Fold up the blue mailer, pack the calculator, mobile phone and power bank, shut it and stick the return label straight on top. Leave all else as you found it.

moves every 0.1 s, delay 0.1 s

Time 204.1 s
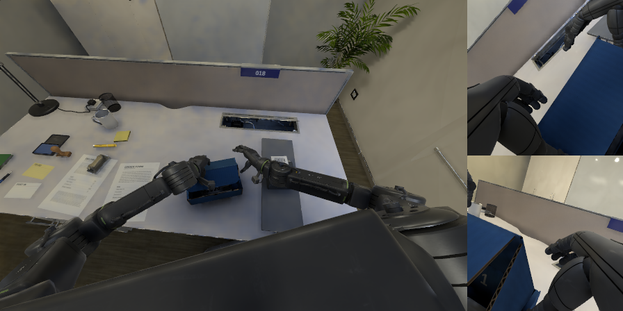C557 R503647339444581519463456582081t513489603i518589604m504590606r489590602l476588586e599598281 L471634317501600505486505401070t512502604i518420606m503420605r490419602l477419589e403604254

R487510519506480486500
R487512518506480487500
R489514516505480486500
R491517514505480486500
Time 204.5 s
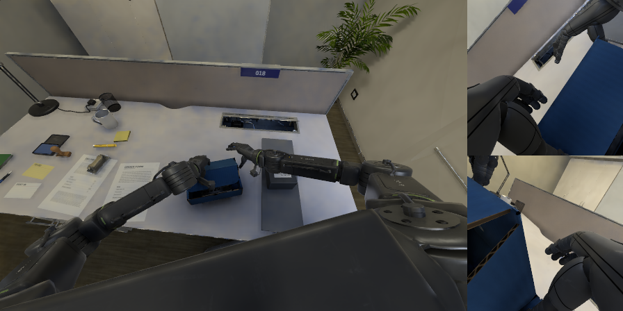C557 R499651345453587513439458567081t513489603i518589604m504590606r489590602l476588586e593591295 L472634317501600505486505401070t512502604i518420606m503420605r490419602l477419589e403604254

R494519511506481486500
R497521508506481486500
R498522505506480486500
R499522504506480486500
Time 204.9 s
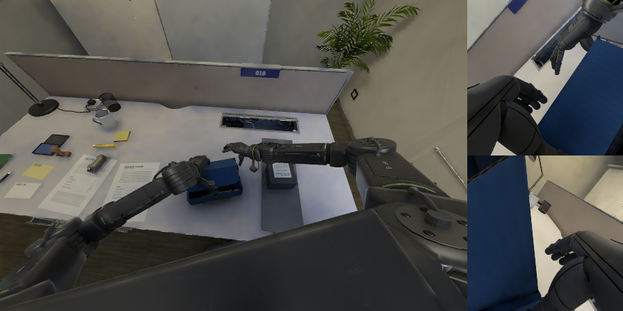C557 R497658349465593509420465549081t513489603i518589604m504590606r489590602l476588586e585584306 L472634317501600505486505401070t513502604i518420606m503420605r490419602l477419589e403604254

R500520501505484488500
R501518496503490492500
R502513492
R502508491
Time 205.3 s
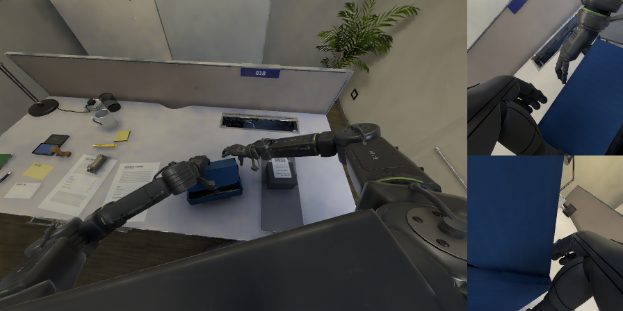C557 R498665349475596509410473533081t513489603i518589604m504590606r489590602l476588586e580582310 L472634317501600505486505401070t513502604i518420606m503420605r490419602l477419589e403604254

R501503493
hold
R500500497
hold
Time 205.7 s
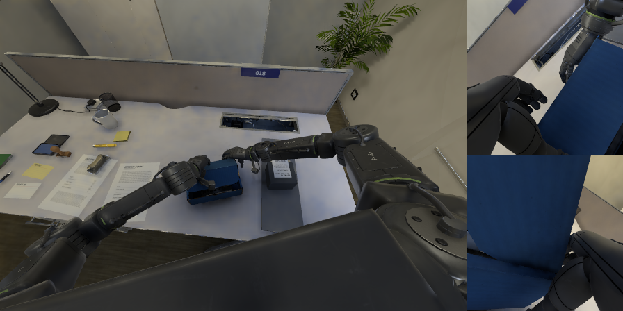C557 R498666347475597509409474533081t513489603i517591604m504590606r489590602l476588586e580582309 L472634317501600505486505401070t513502604i518420606m503420605r490419602l477419589e403604254

Ri501498501
Lt500499501
L500500499500500500500t500502501i500497500m500497500r500497500l500498499
Ri502497501 L500505498496499501500e500495507
L500511498492499501500t500502500r500498500e498489515
R500500498i502497501 L500515498489499502500t500501500e497484520
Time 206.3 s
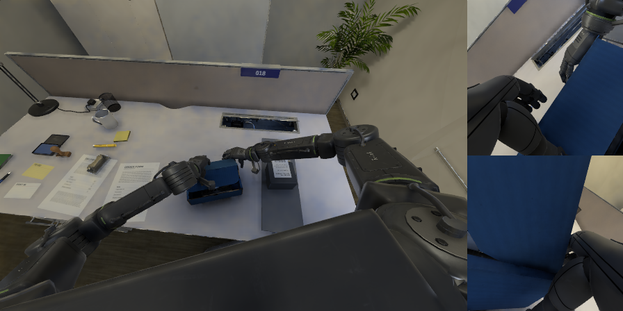C557 R498666347475597509409474533081t513489603i517590604m504590606r489590602l476588586e580582309 L472635317500600503486503401075t513504605i518417606m503417605r490416602l477418589e403603256

Ri502498501 L500517498489499502500t500502500i500502500m500502500r500502500l500501500e497485519
L499516497497499500500t500497501m500501500r500505500l500503501e496492506
L499516495506500499500t500492502i500504501m500502500
Ri502497501 L498516495513500498500
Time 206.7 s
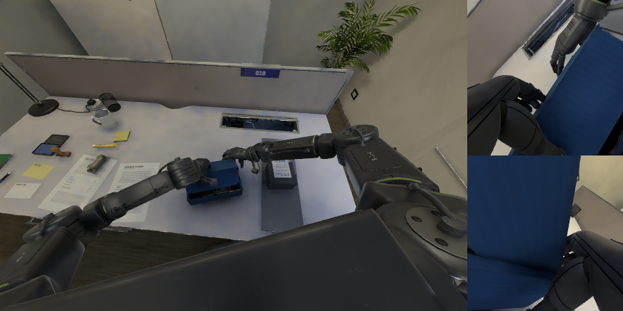C557 R498666347475596509409474533081t513489603i517590604m504590606r489590602l476588586e580582309 L472640316499600495487495401078t513507604i518416605m503418605r490419602l477422590e401600259

L498515495515500498500t499491502
Ri502497501 L498515496515500498500t498494501
L498514497515500498500i500505501r500501500
L497515496516500498500
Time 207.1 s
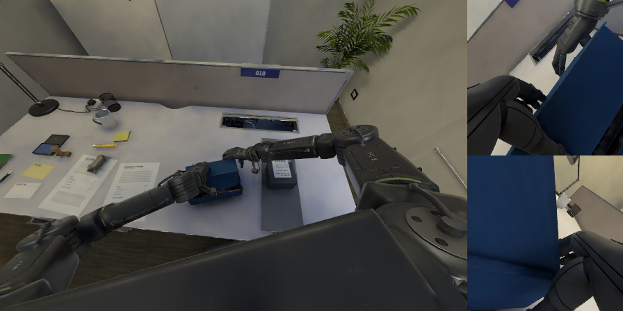C557 R498666347475597509409474533081t513489603i517589604m504590606r489590602l476588586e580582310 L471645316502599511487511401072t513502606i518417606m503419605r490421602l477423591e400603252

L497514496516500498500
Ri503497501 L498510496512500499500t499495500m500501500l499498499
hold
Lr500501500
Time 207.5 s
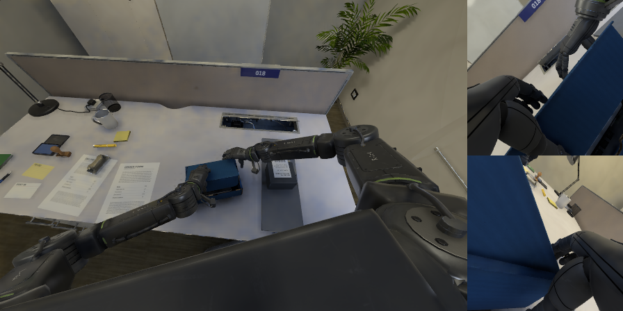C557 R498666348475597509409474533081t513489603i518589604m504590606r489590602l476588586e580582310 L471648315503597526488526404070t513501605i518419606m503419605r490422602l477424591e399606246

L499502499502500500500i500503500m500501500l500498499
Ri502497501 Lt499495501m500502500r500502500l500498500
Ri502496501 L499501499
Li499504500l499499500
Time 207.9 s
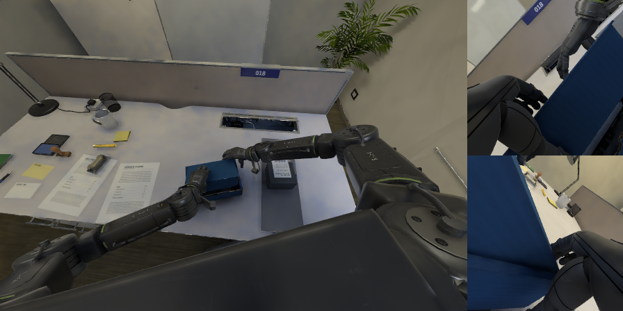C557 R498666348475596509409474533081t513489603i518588604m504590606r489590602l476588586e580582310 L471649315504596528488528405068t513501605i518420606m503421605r490423602l477423591e399606245

Ri501495501
Ri501495501
Ri501495501
Ri501494502 Lr500501500
Ri501494502
Ri501493502 Li500503501
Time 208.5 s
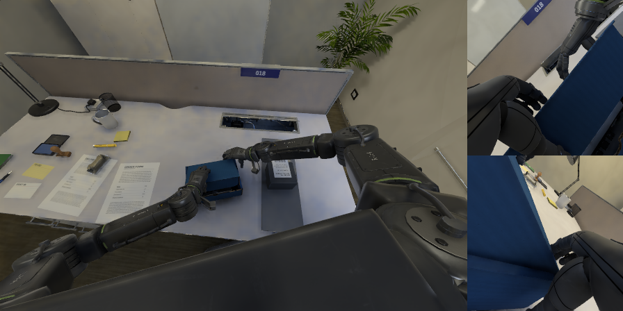C557 R498666347475596509409474533081t513489603i518585605m504590606r489590602l476588586e580582310 L471649315504596528488528405067t513500606i517421605m503421605r490424602l476423591e399606245

Ri501492502
hold
Li500503500
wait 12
Ri501495501 L500502499502500500500
L500505498504500500500t499496500
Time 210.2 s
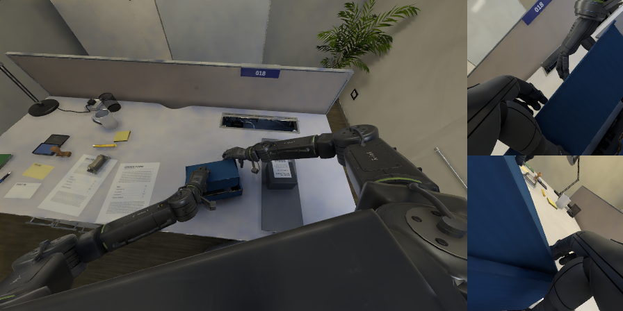C557 R498666348475596509409474533081t513489603i517583606m504590606r489590602l476588586e580582310 L471649315504596528488528405067t513500606i518421606m503421605r490425602l476423591e399606245

L500507497505500500500
L500508496505501500500
Ri501495501 L501507496t500495500m500501500
L501507496500500500500i500504501r500501500
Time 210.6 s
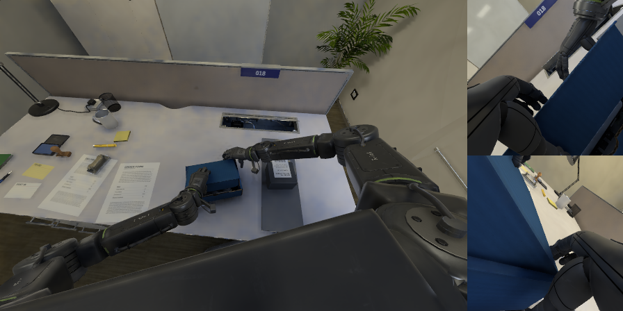C557 R498666348475596509409474533081t513489603i517583606m504590606r489590602l476588586e580582310 L471651314504594533488533406066t512500605i518420605m503421605r490425602l476423591e400607242

Ri501494501 L501507496498500500500l501501500
L502507496496500500500i500506501
Ri501495501 L502507495495500501500t499496500i500505500
L502507495497500501500t500498500i500502500m500501500l500499500
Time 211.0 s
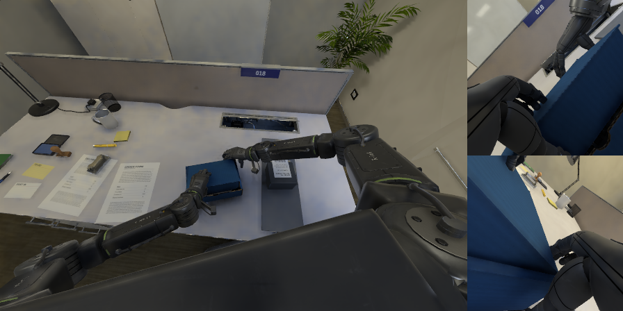C557 R498666348475596509409474533081t513489603i517581606m504590606r489590602l476588586e580582310 L472653313504595530488530405067t513500605i517420606m503421605r490425602l477424591e400608242

Ri501495501 L502506494502500500500t499500500i500499500m501500500r500499500e501502498
L502506493506499499500t500501500i500498500m500499500r500498500l499498500e502504493
L503506492508499499500t499501500i501498500m501499500r500497500l499498499
L503505491508499499500t500501500m500498500r500497500l499497499
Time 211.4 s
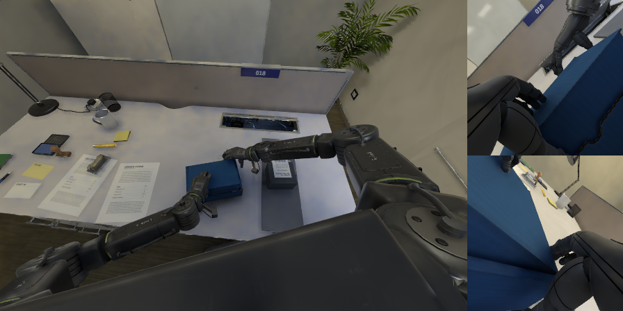C557 R498666347475596509409474533081t513489603i517581606m504590606r489590602l476588586e580582310 L472655312504594534489535407072t513502605i517417605m503418605r490424602l477423591e401609240

L504505491509499499500t500504500i501497500m500496500r500495500l500495498
L503507491509499499500t501509499i500496500m500493500r500490500l500490495
Ri501496501 L503507492510499499500t502510498i500496499m501493500r500490500
L503506492510499499500t501504499r500492500
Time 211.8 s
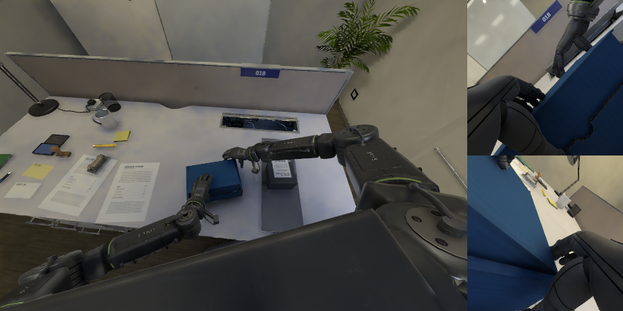C557 R498666347475596509409474533081t513489603i517580606m504590606r489590602l476588586e580582310 L473656309504590543491544410081t512509604i517411604m503411605r490414602l477417588e402611236

L503505492508499499500m501498500r500497500
L502505493t500499500
Ri501499500 L502506494502500500500m501501500r500501500
L501507496i500504501m501503501
